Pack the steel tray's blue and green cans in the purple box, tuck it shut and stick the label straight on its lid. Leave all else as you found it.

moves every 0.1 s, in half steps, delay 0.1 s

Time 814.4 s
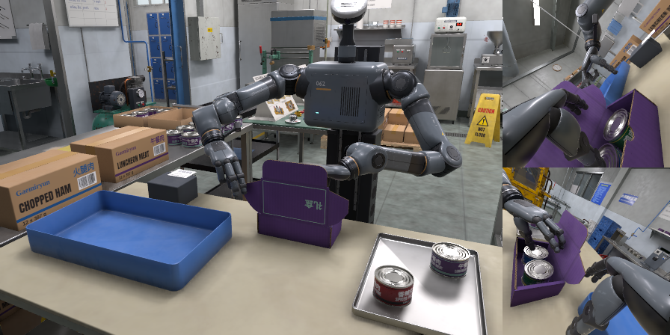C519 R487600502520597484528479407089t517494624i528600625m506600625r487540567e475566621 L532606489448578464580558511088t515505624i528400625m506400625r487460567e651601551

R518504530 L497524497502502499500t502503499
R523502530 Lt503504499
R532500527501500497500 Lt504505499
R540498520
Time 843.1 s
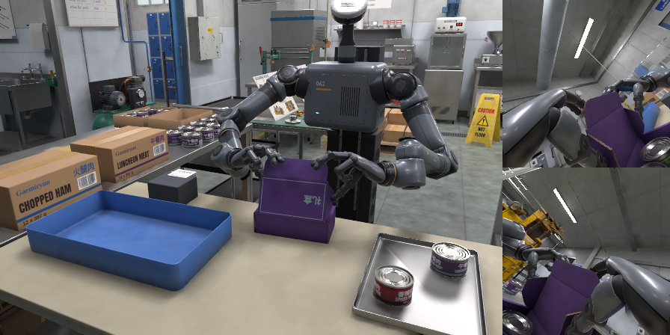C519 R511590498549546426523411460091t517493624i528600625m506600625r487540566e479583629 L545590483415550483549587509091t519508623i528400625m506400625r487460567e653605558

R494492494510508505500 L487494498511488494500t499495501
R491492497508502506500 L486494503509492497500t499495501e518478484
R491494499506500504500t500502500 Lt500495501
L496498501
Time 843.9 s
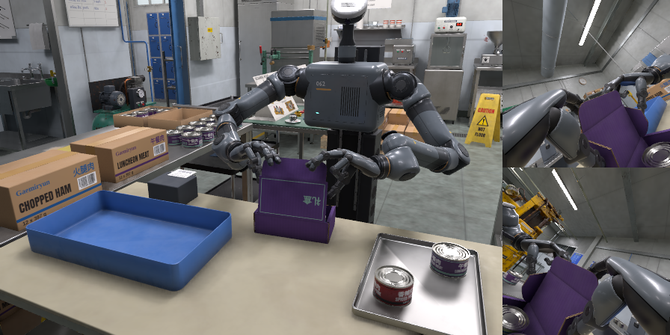C519 R509588496542555428524417450090t516494624i528600625m506600625r487540566e476578629 L542588483419555481551583521088t517505624i528400625m506400625r487460567e658600554

Rt501501500 L501500502
hold
R503500508492500507500 L501500508489498499500
R506502517480496521500 L499500522472498497500
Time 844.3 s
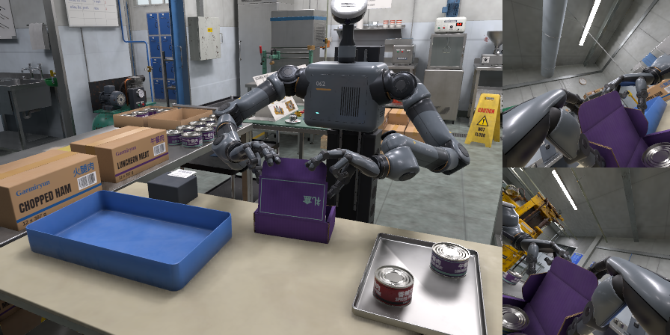C519 R509588496542555428524417450090t517494623i528600625m506600625r487540566e476578629 L542588483419555481551583521088t517505624i528400625m506400625r487460567e658600554

R509504522475488527500 L497504530465504495500t502497501
R511506522484476522500 L499508530472518492500
R511512520493468517500t501501501 L502512525482526491500
R510516518498466513500 L501514523489530493500
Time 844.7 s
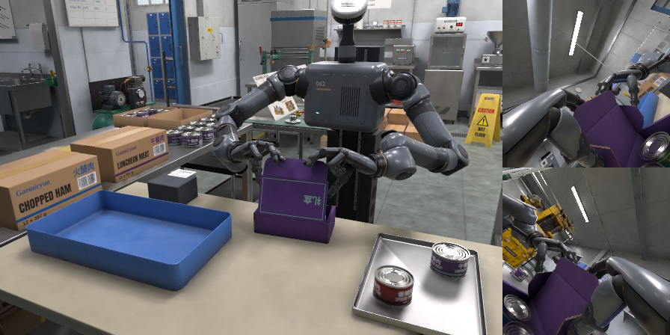C519 R511589501542552425544416467090t517494623i528600625m506600625r487540566e475576629 L542590488420554474556583498088t517504624i528400625m506400625r487460567e659601556

R510518518502468512500 L501516523491530492500
R509518520502468512500t500501500 L503516522491530491500
R506518519503470514500 L505518522490530489500
R504518518503470516500 L508518518490530489500
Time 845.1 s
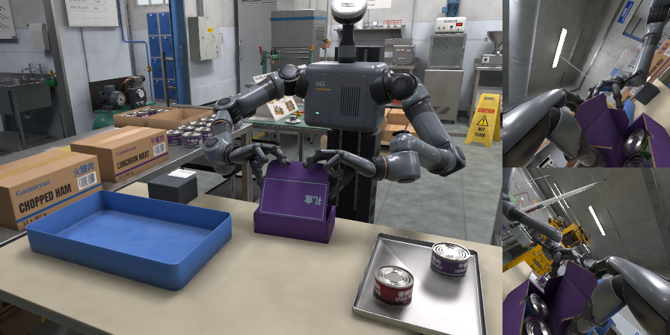C519 R513593505552556435556421477090t517494624i528600625m506600625r487540566e475572625 L543593493419557485559579482087t517504624i528400625m506400625r487460567e656601555

R501518516506468519500 L511518513491528484500
R494516515508470523500 L515516508489528480500
R491510511504476520500 L514512504490522482500
R494506508502486512500i500499500 L507506502494514489500t500499500
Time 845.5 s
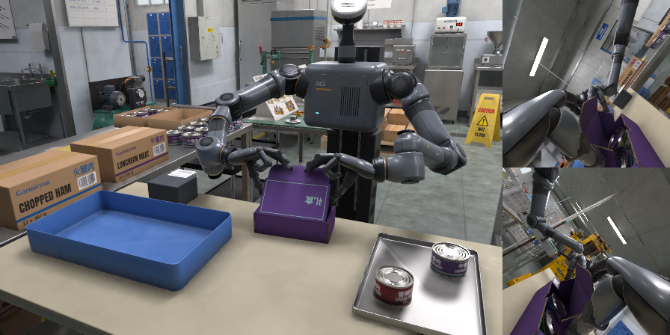C519 R514597509556565449571430489090t517494624i529601625m506600625r487540566e477566617 L545597496424565497561570462087t518503624i528400625m506400625r487460567e654598549

R497502503502494506500t500499500 L503502501t499503500
L500500500t499504499
R502500499 L502500499
Ri500499501
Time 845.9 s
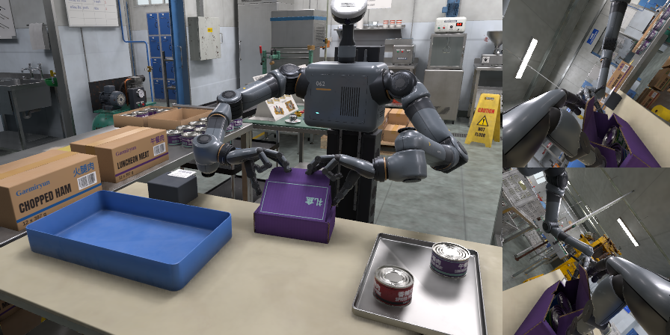C519 R513598510556569454575435493091t517493624i528600624m506600625r487540566e479564614 L546598497427568500562566457088t518505624i528400625m506400625r487460567e653596547

Lt499501500
R503502509504510505500t500505500i499494500m500495500 L501496497
R506504525511528513500i500501500 L506488492
R508504537516540518500t500504500m500495500 L508480487e504484488
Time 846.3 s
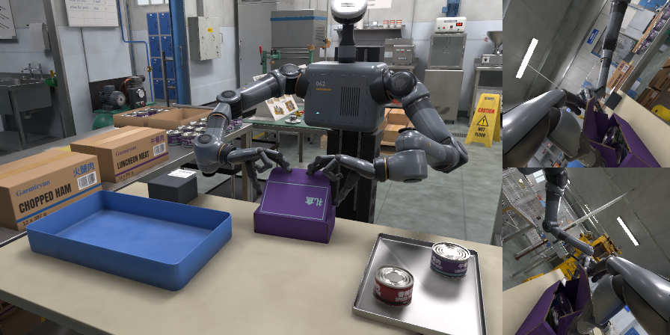C519 R513598510554570453576436491088t517494624i528599625m506599625r487540566e477563616 L547598496427568500562566457090t517507624i528400625m506400625r487460567e653595547

R509504546517544520500t500504500m500495500 L506478487e501482485
R512506542518544522500t500504500m500495500 L502480480501498496500e495484485
R513508538518544522500t500504500m500495500 L497480473502496493500e492482482
R515510533517544520500t500504500m500495500 L490484470503490489500
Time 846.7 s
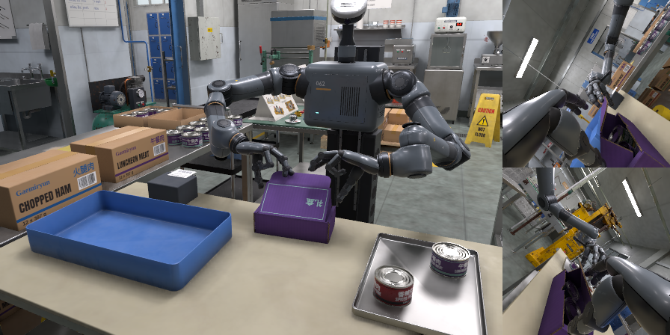C519 R515600520523584451576453455079t517501624i529602625m506592625r487540566e466551637 L548593492428570500563565458090t517507624i528400625m506400625r487460567e653591543

R521518531519544519500t500504500m500495500 L482486466505486484500
R524524528517544520500t500504500m500495500 L474486466506486481500
R525528523517542520500t500504500m500495500 L472488465506486481500
R515532520514534516500t500503500m500495500 L473490463504484482500
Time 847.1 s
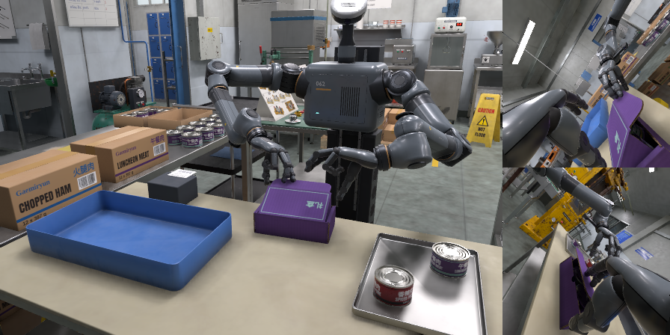C519 R518604526499591458564468430072t517505624i529602625m506587625r487540566e467536636 L544591486436577497573559465090t517506624i528400625m506400625r487460567e650586539

R507536515510520511500t500503500m500495500 L475488462504484480500
R501520504506508504500t499503500m500495500 L475492470503488482500
R497482492t499503500m500495500 L477500482499494485500
R494450483501500502500t500503500m500495500 L482510491496498489500
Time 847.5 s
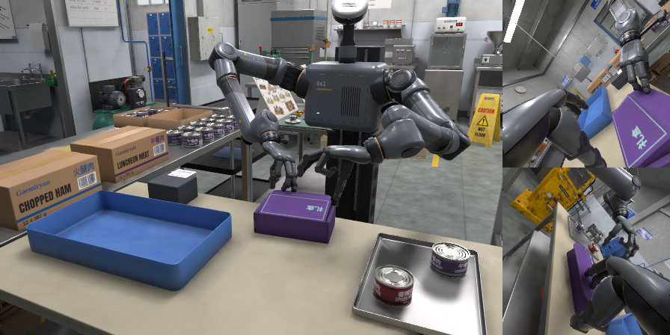C519 R519610529485593466552478418065t517509624i529602625m506580625r487540566e473521627 L539589477449586494584548476090t517506624i528400625m506400625r487460567e643579533

R497440480t500503500m500495500 L485510494494500489500
R503440482497502499500t500503500m500495500 L488510496494500489500
R506446492491504492500t500503500m500495500 L487510494494500489500
R511458503484508484500m500495500 L485512492494500489500
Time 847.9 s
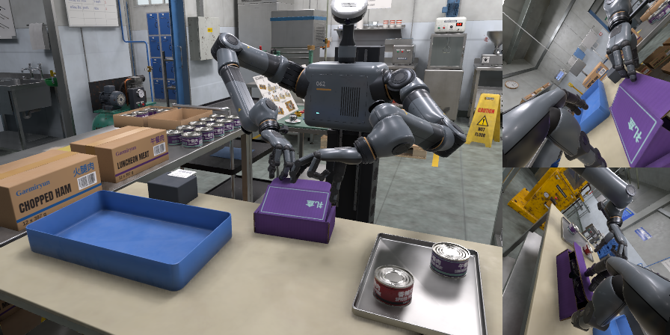C519 R519598525485593465551477417059t517512624i529602625m506574625r487540566e476513629 L536592476456590491588540474090t517506624i528400625m506400625r487460567e639576531

R515472514475516475500t500502500m500495500 L483510493496500489500
R518478522467520469500t500503500m500495500 L482510496496502489500
R521482527463522466500m500495500 L482510496495502491500
R523484526461522466500t500503500m500495500e473594545 L483510493495500491500
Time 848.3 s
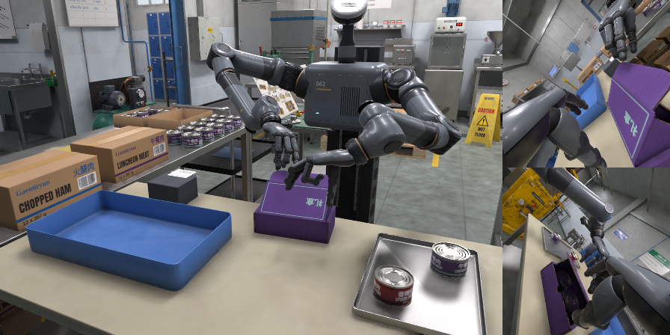C519 R523592527496587451538456418054t517515624i529601625m506569625r487540566e469525638 L533594474463592489590533473090t517506624i528400625m506400625r487460567e635574530

R526488521461522466500t500503500m500495500 L487510492496500489500
R529496511462522468500t500503500m500495500 L487510494496500489500
R530506501463526472500t500503500m500495500 L487512492494500489500
R530514488466530475500t500503500m500495500 L487512492494500489500
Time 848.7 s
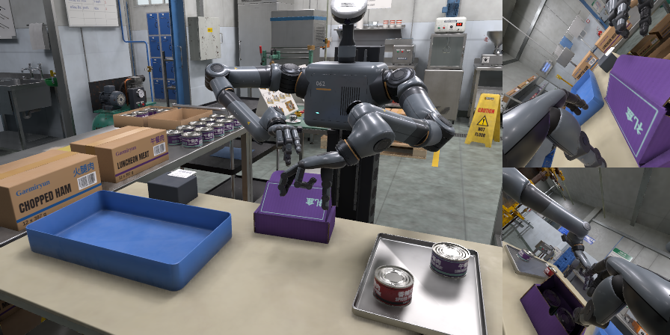C519 R528588531505571430511430430047t517518624i529601625m506563625r487540566e465544643 L530596473470594486593525472090t517506624i528400625m506400625r487460567e629572529

R528524476470532478500t500503500m500495500 L487510492495500491500
R522526476476528485500t500503500m500494500e532578437 L490508495497500492500
R514518485487518492500t500504500m500494500 L493504498
R506506494495508497500t500504500m500495500
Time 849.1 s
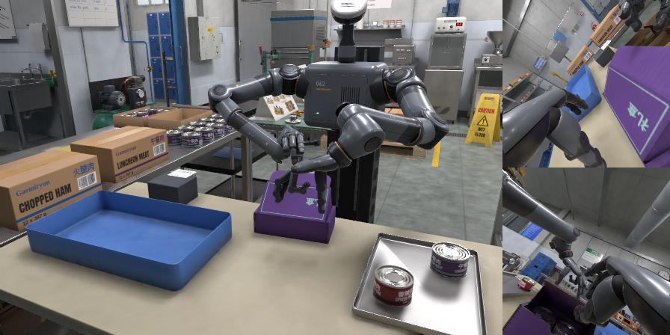C519 R533592526498554416485416447041t517521624i529601625m506556625r487540566e469562632 L527599471477596483594518471090t517506624i528400625m506400625r487460567e625570528

R501502502497502499500t500504500 L497498503
R499500503t500504500
Rt500504500
Rt500504500
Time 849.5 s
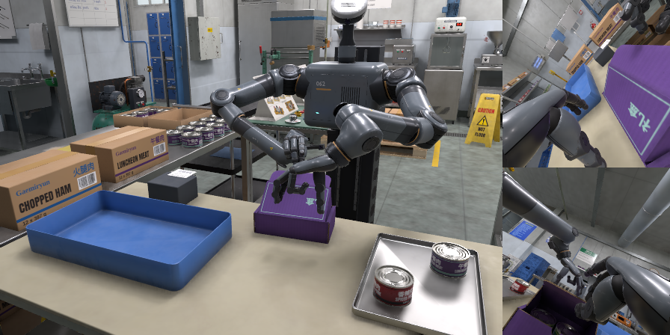C519 R534592526496552414482415450033t517527624i529601625m506551625r487540566e471564630 L527599471477596483594517471090t517506624i528400625m506400625r487460567e624569528

Rt500504500
Rt500504500
Rt500505500 L502500499
Rt500504500 L502500499
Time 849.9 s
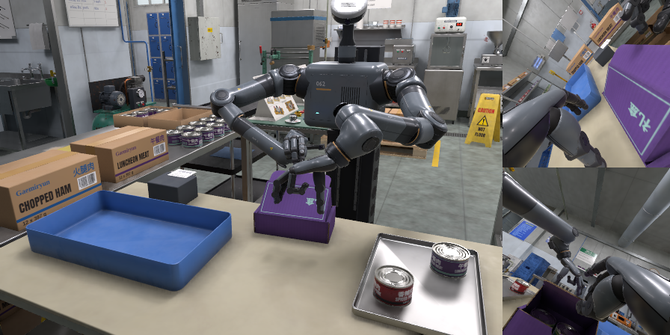C519 R534592525496552414482415450029t517531624i529601625m506551625r487540566e471564630 L527599471477596483594517471090t517506624i528400625m506400625r487460567e624569528

R502500499t500504500
Rt500505500
hold
Rt500505500
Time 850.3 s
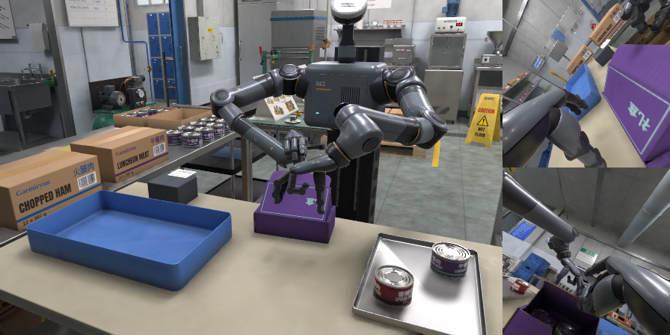C519 R534592525496552414482415450023t517537624i529601625m506551625r487540566e471565630 L527599471477596483594517471090t517506624i528400625m506400625r487460567e624569528

Rt500505500
Rt500503499i500498501m500498499
Rt501509496i500494501m500495497r500500498
Rt499498500i500503499m500504500
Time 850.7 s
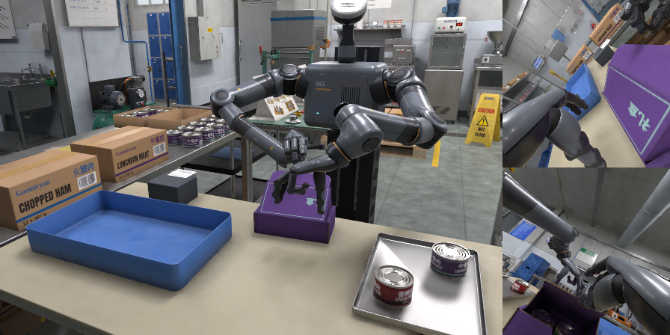C519 R534593525496552414482415450019t517541624i529601625m506551625r487540566e471565630 L527599471477596483594517471090t517506624i528400625m506400625r487460567e624569528

Ri499494501
Rt498495501i499488502
Ri499488502
Ri499488501
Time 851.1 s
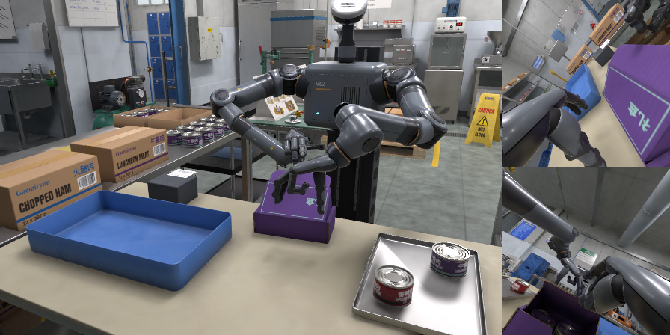C519 R534593525496552414482415450015t516539624i527587628m506555625r487540565e471565630 L527599471477596483594517471090t517506624i528400625m506400625r487460567e624569528

Ri499487501
Ri499488500
Ri499489500
Ri499490499
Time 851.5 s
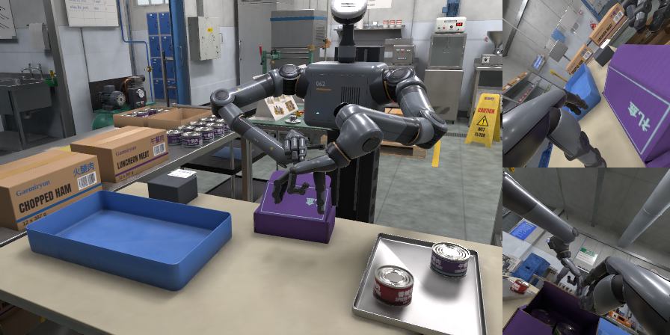C519 R534593525496552414482415450009t516538624i526573629m506555625r487540565e471565630 L527599471477596483594517471090t517506624i528400625m506400625r487460567e624569528

Ri499494499
Ri500495499
hold
Ri500497499
R499498496i500497499 L499512504
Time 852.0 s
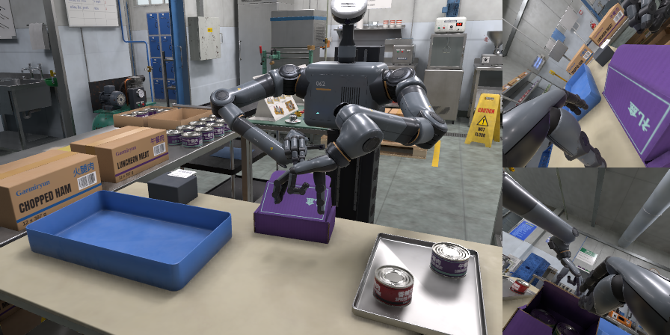C519 R534593525496552414482415450004t516538624i525562627m506555625r487540565e471565630 L527599471477596483594517471090t517506624i528400625m506400625r487460567e624569528

R499494490i500497499 L495534510
R499492485i500497499 L492552515
R499494485500502500500i500497499 L491558516
R500496487i500497499 L491556516
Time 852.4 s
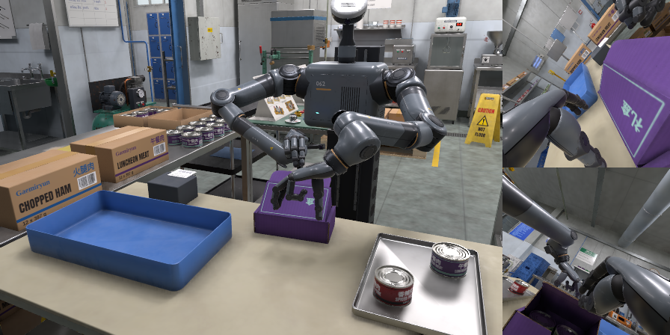C519 R534592523496552414482415450002t516538624i524558626m506555625r487540565e471564629 L526605473477596484594517471090t517506624i528400625m506400625r487460567e624573529

R499500490i500498499 L492550515e503516508
R497504491 L495538516
R497506492 L499526515
R497506492 L499514511
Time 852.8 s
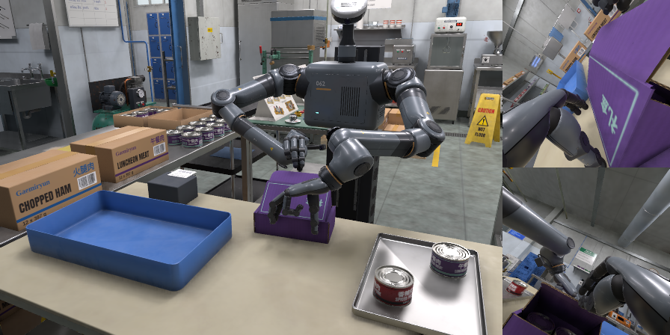C519 R533592521495552414482415450000t516538624i524555625m506555625r487540565e472565627 L524617477477596483594517471090t517506624i528400625m506400625r487460567e625577531

R497506492 L499506504
R497506492
R497506492
R497506492
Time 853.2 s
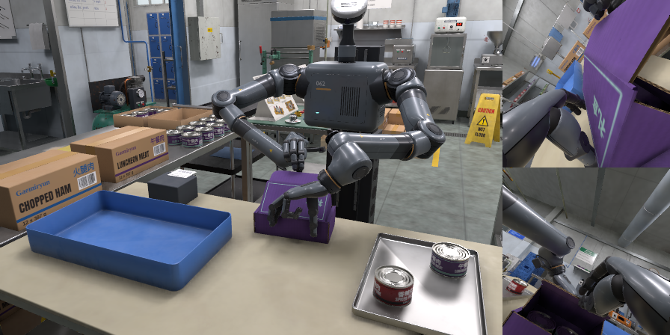C519 R533593519495552414482415450000t516538624i524555625m506555625r487540565e472565627 L524618477477596483594517471090t516506624i528400625m506400625r487460567e625578532

R497506492
R498506494
Rt500501500
Rm500499499
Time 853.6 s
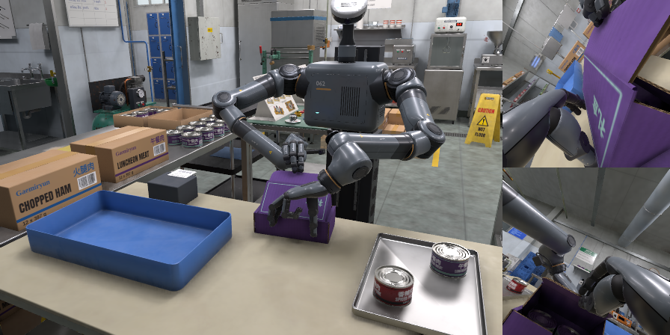C519 R532594518495551414482415450001t516538624i524555625m506556625r487540565e473566626 L524618477477596483594517471090t516506624i528400625m506400625r487460567e625578532

Rt501502499 Lt501500499
Rt501503499m500498498
R497504499
R496510495m500497499
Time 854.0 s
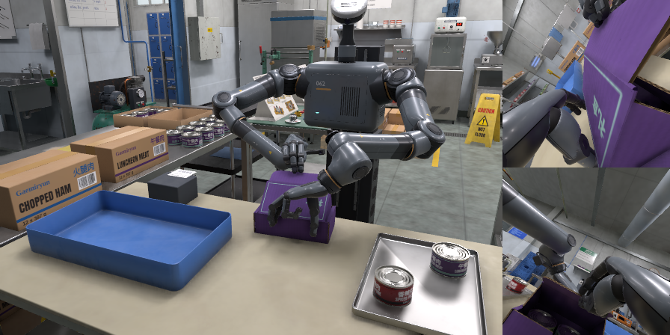C519 R532594518495552414482415450000t516539623i524555625m506556624r487540565e473566626 L524618477477596483594517471089t517506623i528400625m506400625r487460567e625578532

R497516491e503500491
R496522487 Lt500501500i500499500
R492524484t500501500m500499501
R492528482t500502500 Lt501501501
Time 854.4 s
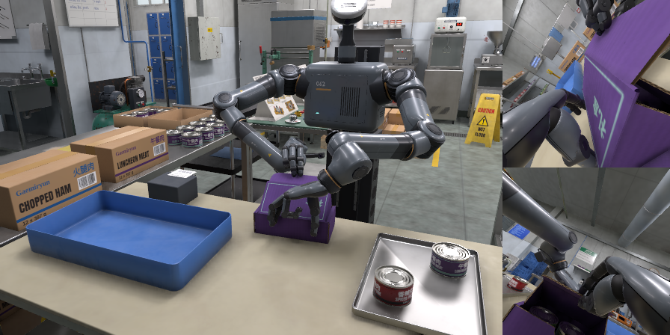C519 R531598516495551414482415450002t516537624i524555625m506556625r487540565e474567624 L524618477477596483594517471090t517507623i528400625m506400625r487460567e625578532

R494528481t500504499m500498501 L502500499
R492528477t501506498i500499499m500496500 L501500502
R489530474t501508498m500494499
R488528470t502508497m500493497 Li500501500
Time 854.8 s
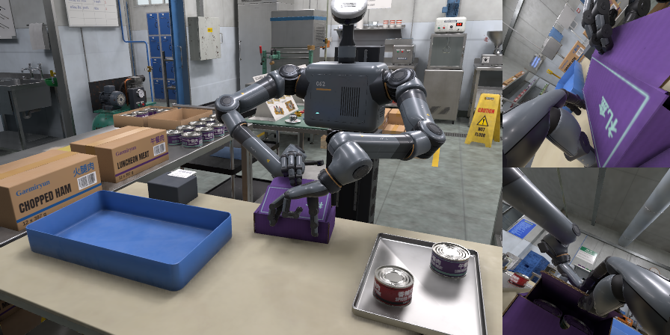C519 R530603512495551414482415451002t516537624i524555624m506556626r487540564e475569623 L524617477477596483594517471092t516508623i529400625m506400625r487460567e625578531

R487526466 Lt501498500
R485520463t501502500i500501501m500500499e512500479 L500504500
R491510480t501504500m500504501
R504498511t500506499m500504500 Lt502500500
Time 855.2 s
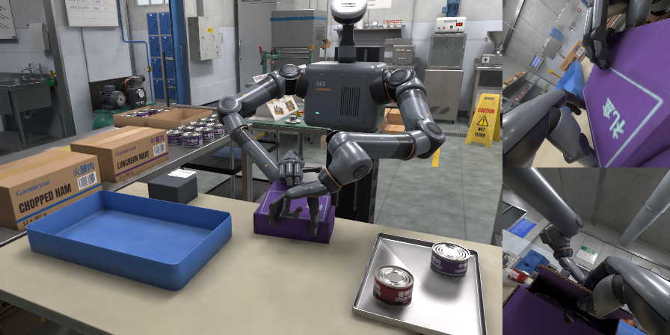C519 R529606507495551414482415450003t517536624i524555624m506555624r487541564e477571620 L524617477477596483594518472088t516505624i528401625m506400625r487460567e625578531

R511486534t501509499m500503500 Lt502501500
R516470543t501511498m500501500 Lt501501500
R515464544t502512497m500498500 L499496503t499501500
R516468541e485486520
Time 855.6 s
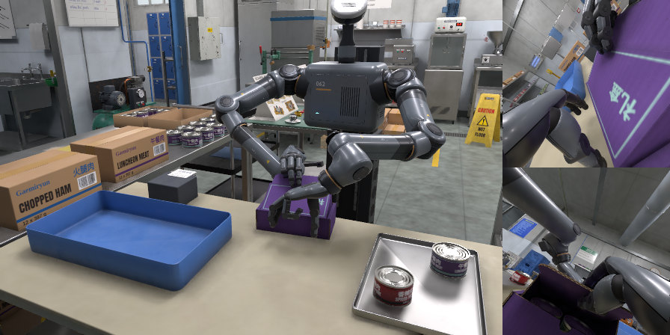C519 R531602514495552415483415450003t517537625i524556625m506558625r487542565e475570623 L524618477477596484594517471090t518506624i528400625m506400625r487460567e626578532

R513476532e489486512
R506486517
R503494508
hold
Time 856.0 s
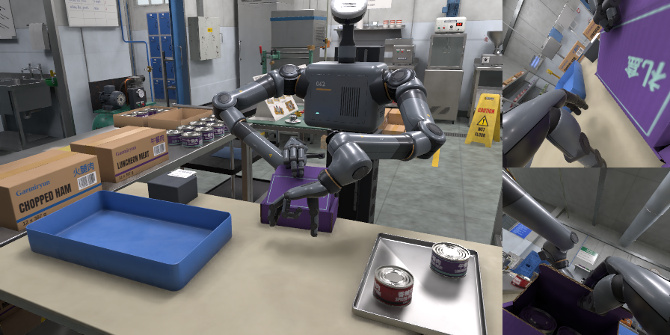C519 R533598519495552415483416449002t517537624i524556625m506556624r487542565e473567626 L524618478477596483594517471090t517507624i528400625m506400625r487460567e625578532

hold
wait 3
R501496504
hold
hold
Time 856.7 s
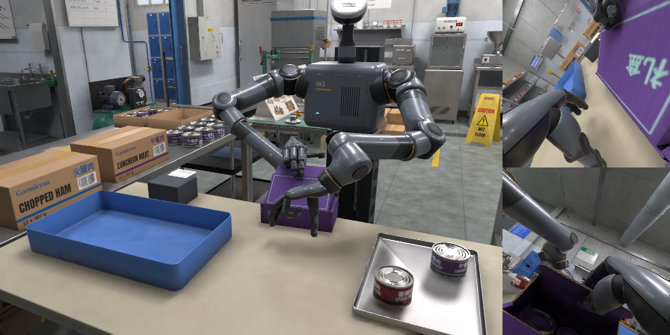C519 R533598520495552415483415449002t517537624i524556625m506556624r487542565e473567626 L524618477477596483594517471090t517507624i528400625m506400625r487460567e625578532

hold
R496498487
R489498474
R487500466
R486500465
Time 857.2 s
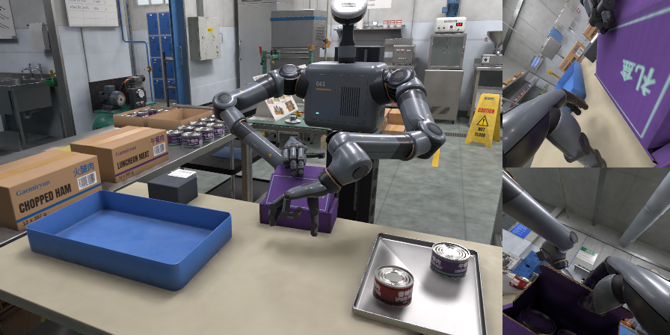C519 R532597517494552415483415450002t517537624i524556625m506556624r487542565e473567625 L524618478477596483594517471090t517507624i528400625m506400625r487460567e625578532

R486500465
R489500466e507494483
R491500472
R492500477
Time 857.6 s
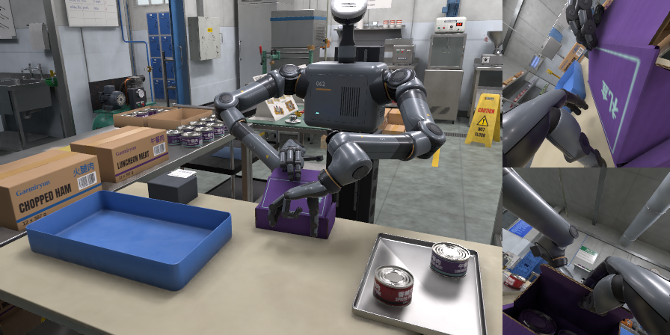C519 R529597510494552415482415450001t516538624i524556625m506556624r487542565e475566622 L524618478477596483594517471090t517507624i528400625m506400625r487460567e625578532

R494500481
R494500483
R497500491
hold
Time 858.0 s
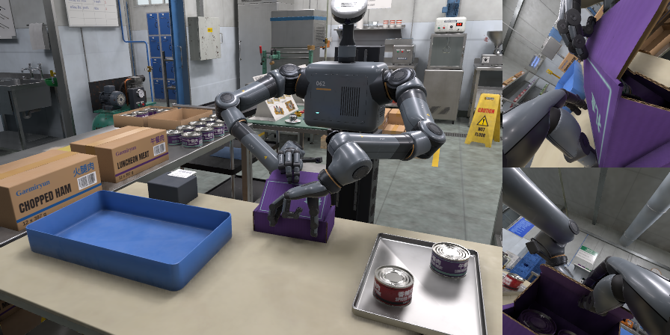C519 R528598505494552415483415450001t516538624i524556625m506556624r487542565e476566620 L524618478477596483594517471090t517507624i528400625m506400625r487460567e625578532

L500500500
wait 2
R498500501 Lt501500500
Rt498488500r500500501
Rt498490500
Rt498489499
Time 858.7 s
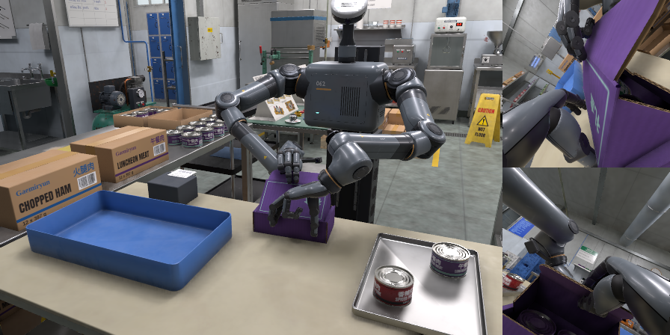C519 R528597505494552415482415450005t516534624i524556625m506556624r487542565e476566620 L524618478477596483594517471090t517506624i528400625m506400625r487460567e625578532

Rt497485499
Rt498490500
Rt499494500
Rt500500501
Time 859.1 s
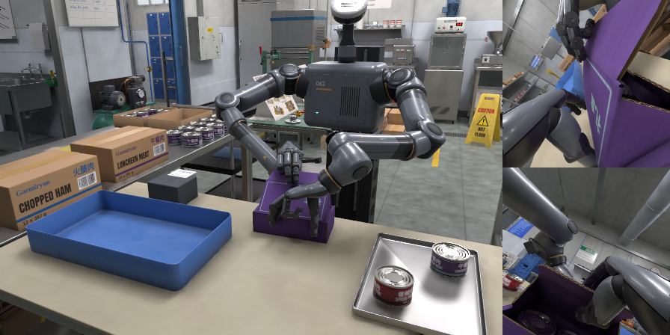C519 R527597505495552415482415450020t513519624i524556625m506556624r487542565e476566620 L524618478477596483594517471090t517507624i528400625m506400625r487460567e625578532

Rt500501500r500500499
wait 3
R502500499
R501502497
hold
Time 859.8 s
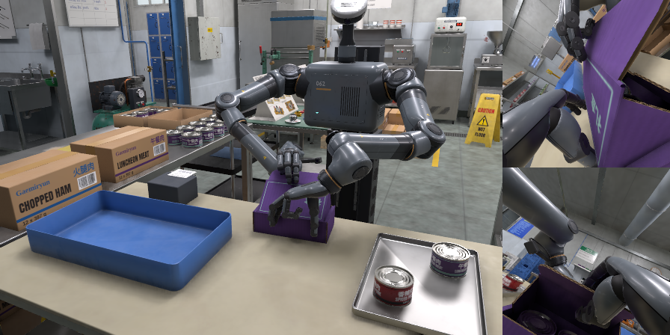C519 R528598505495552414482415450019t513520624i524556625m506556624r487542564e476567620 L524618478477596483594517471090t517507624i528400625m506400625r487460567e625578532

hold
hold
R505492515
R512484530
R513480538e489490516
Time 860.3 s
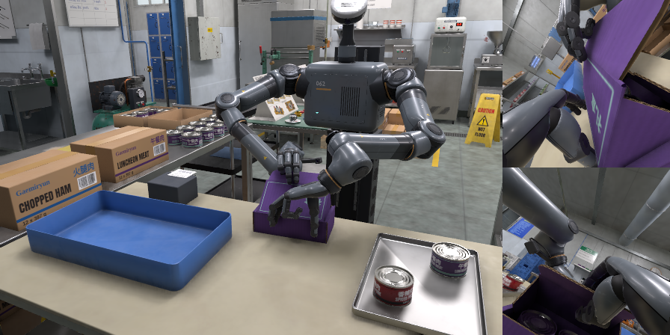C519 R528597506495552415482415450019t513520624i524556625m506556624r487542564e476567620 L524618477477596483594517471090t517507624i528400625m506400625r487460567e625578532

R513480538e488486515
R513482540500502500500
R513482540500504500500t500501500
R513482538
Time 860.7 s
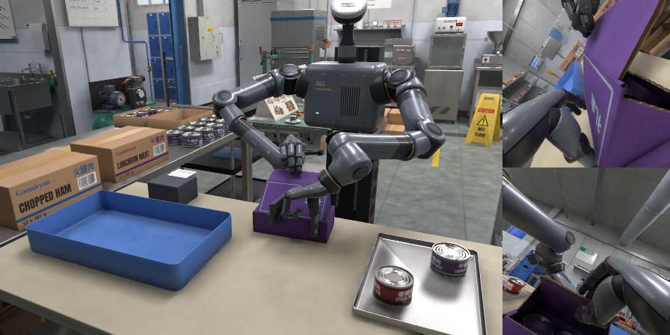C519 R531593515494552415481415450019t513520624i524556625m506556624r487542564e473565625 L524618477477596483594517471090t517507624i528400625m506400625r487460567e625578532

R511484532498502501500t500501499
R508490523
R504496511
Lt499500500
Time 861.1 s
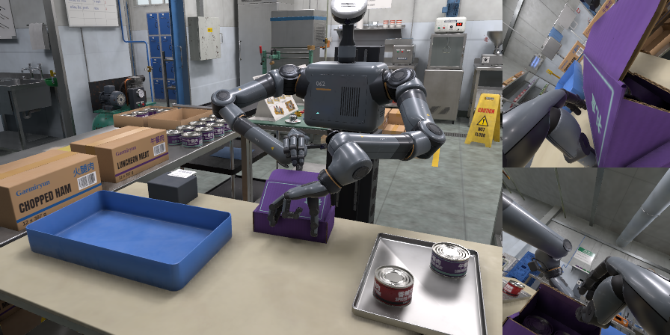C519 R533590521493551414481415451018t513521623i524556625m506556624r487542564e472565627 L524618478477596483594517471090t517507624i528400625m506400625r487460567e625578532

hold
hold
Rt504508501i500496500m500495500r500498502
Lt501500500
Rt503508500
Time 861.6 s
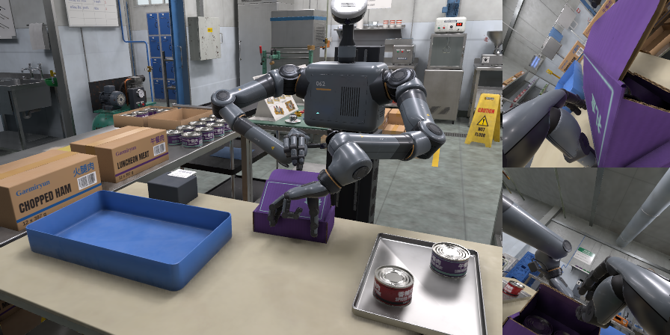C519 R533590521493551414481415451013t515524624i524554625m506553625r487541566e472565627 L524618478477596483594517471090t516507623i528400625m506400625r487460567e625578532

Rt501508500m500499500
Rt500507500
Rt500506500
R500500500t500506500
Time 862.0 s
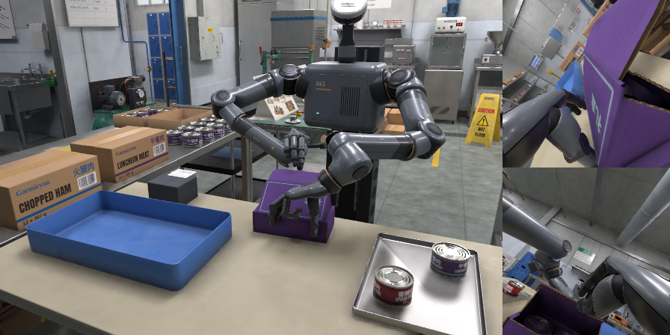C519 R533590521493551414481415451001t517534624i524552625m506551625r487540566e472565627 L524618477477596483594517471090t517507624i528400625m506400625r487460567e625578532

R499504496t500506500
R497510491t500506500
R496510489t500504499i500498499m500499499e502498493
R496508489t501512495i499493497m500495497r500500498e500494494
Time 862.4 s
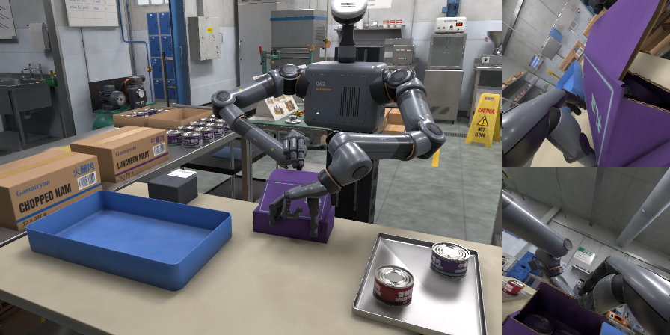C519 R532591520493551414481415451000t517539624i524552625m506551625r487540566e472565627 L524618477477596483594517471090t517507624i528400625m506400625r487460567e625578532

R497510491t501512495r500500497
R496512493t501505498i500496499m500496499r500500497
R495514491t501505499i500495499r500500497
R494514489r500500497
